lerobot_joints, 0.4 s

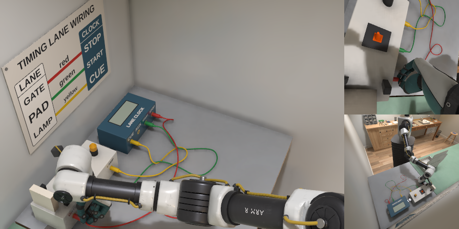R joints 33 45 54 36 -102 133, 412 -611 43, 44 25 -86, -82 -29 -50, 0, tips 13 43 122, 22 56 125, 5 56 124, -10 43 56, -22 41 51. Torso joints 361. Base. Camera 404 92 1052, -24 -69 -68, -95 32 1
{"j1.pos": 32.7, "j2.pos": 45.2, "j3.pos": 54.4, "j4.pos": 35.6, "j5.pos": -102.1, "j6.pos": 133.0, "grip.pos": 0, "thumb_x.pos": 12.5, "thumb_y.pos": 42.6, "thumb_z.pos": 121.7, "index_x.pos": 22.3, "index_y.pos": 56.2, "index_z.pos": 124.8, "middle_x.pos": 5.3, "middle_y.pos": 56.2, "middle_z.pos": 124.4, "ring_x.pos": -9.9, "ring_y.pos": 42.7, "ring_z.pos": 56.1, "little_x.pos": -21.7, "little_y.pos": 41.4, "little_z.pos": 51.1, "t1.pos": 360.5, "forward.pos": 0.0, "left.pos": 0.0, "turn_left.pos": 0.0}

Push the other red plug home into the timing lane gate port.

{"j1.pos": 28.7, "j2.pos": 46.9, "j3.pos": 60.4, "j4.pos": 39.1, "j5.pos": -103.0, "j6.pos": 136.1, "grip.pos": 40, "thumb_x.pos": 15.7, "thumb_y.pos": 14.1, "thumb_z.pos": 124.1, "index_x.pos": 23.6, "index_y.pos": 77.8, "index_z.pos": 125.5, "middle_x.pos": 6.0, "middle_y.pos": 78.2, "middle_z.pos": 125.3, "ring_x.pos": -9.9, "ring_y.pos": 40.4, "ring_z.pos": 65.5, "little_x.pos": -20.8, "little_y.pos": 39.2, "little_z.pos": 58.3, "t1.pos": 360.5, "forward.pos": 0.0, "left.pos": -0.1, "turn_left.pos": 0.0}
